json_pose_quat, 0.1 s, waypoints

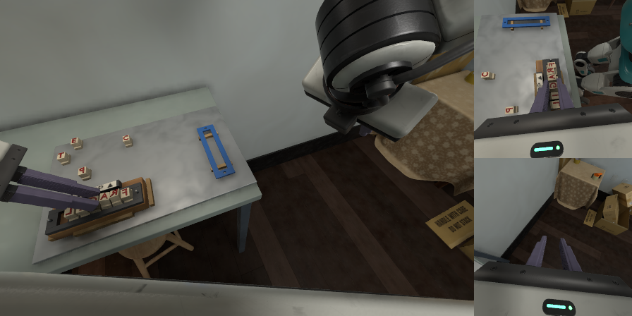R 421 -200 195, 48 -47 -74, -70 -72 0, 35. L 295 316 73, 15 -57 -80, -90 -42 13, 21. Base. Camera 144 4 443, 59 3 -80, 5 -100 0
{"right": {"position": [0.421, -0.200, 0.195], "rotation": [0.135, 0.865, -0.350, 0.334], "gripper": 0.035}, "left": {"position": [0.295, 0.316, 0.073], "rotation": [0.218, 0.813, -0.491, 0.224], "gripper": 0.021}, "base": [0.000, 0.000, 0.000]}

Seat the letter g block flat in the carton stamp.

{"right": {"position": [0.420, -0.200, 0.195], "rotation": [0.135, 0.864, -0.353, 0.332]}, "left": {"position": [0.291, 0.319, 0.080], "rotation": [0.212, 0.777, -0.496, 0.324], "gripper": 0.000}, "base": [0.000, 0.000, -0.001]}
